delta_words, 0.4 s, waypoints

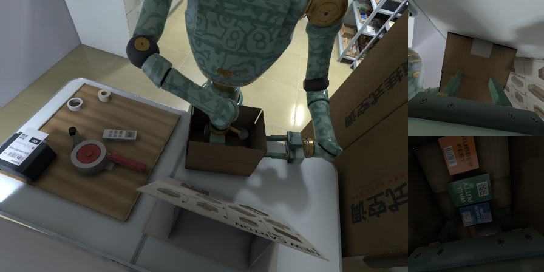R 117 690 422, 0 100 0, -7 0 -100, 76. L 303 632 404, -97 21 11, -11 1 -99, 60. Base. Camera 723, 10 82 56, 99 -12 0

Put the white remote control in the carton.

R right 2 up 149 tipaway 0 L right 0 B500500500
